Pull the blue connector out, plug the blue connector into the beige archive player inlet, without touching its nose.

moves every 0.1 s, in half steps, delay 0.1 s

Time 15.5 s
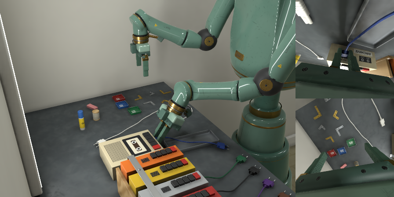C528 R491645583500600500526500403110e560614587 L504685506448582476541500409018e594617489

hold
hold
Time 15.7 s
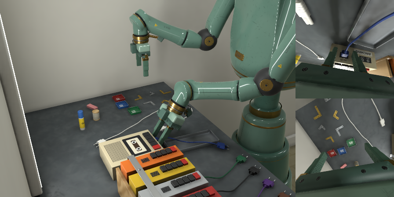C528 R491645583500600500526500403110e560614587 L504685506448582476541500409042e595617489

L508490502500500500507
L519470508
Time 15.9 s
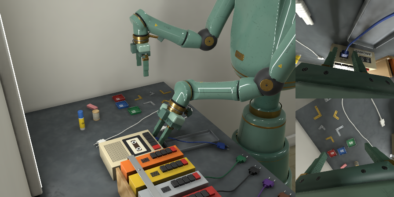C528 R491645583500600500526500403110e560614587 L504684506448582476541500409049e595617489

L530448512500500500511
L540428516
